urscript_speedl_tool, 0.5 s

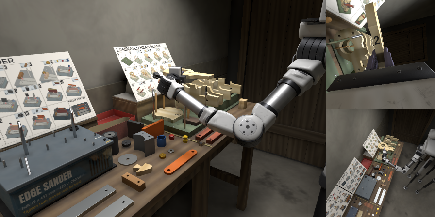R 84 209 1098, 34 0 94, 1 -100 -1, 18. Base. Camera 1248, -1 33 94, 100 2 0

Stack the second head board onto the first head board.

speedl(in_tool([0.058, -0.085, -0.161, 0.00, 0.00, 0.00]), a=5)
rq_move(255)
set_base([0.000, 0.000, 0.000])
